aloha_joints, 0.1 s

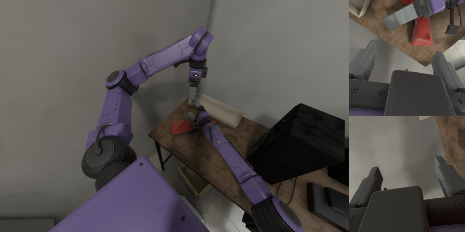R joints 58 -14 99 52 17 -8 -41, 535 337 95, 35 94 -3, -14 2 -99, 92. L joints 97 61 106 96 37 147 101, 498 325 249, 0 0 -100, -83 -56 0, 94. Torso joints 603. Base. Camera 104 55 596, 46 47 -76, 71 -70 0
[1.699, 1.062, 1.855, 1.670, 0.639, 2.569, 1.769, 1.00, 1.007, -0.241, 1.726, 0.911, 0.303, -0.132, -0.709, 0.98, 0.603, 0.000, 0.000, 0.000]

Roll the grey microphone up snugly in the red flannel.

[1.699, 1.060, 1.854, 1.664, 0.640, 2.567, 1.766, 1.00, 0.985, -0.256, 1.745, 0.881, 0.299, -0.162, -0.721, 1.00, 0.603, 0.000, 0.000, 0.000]
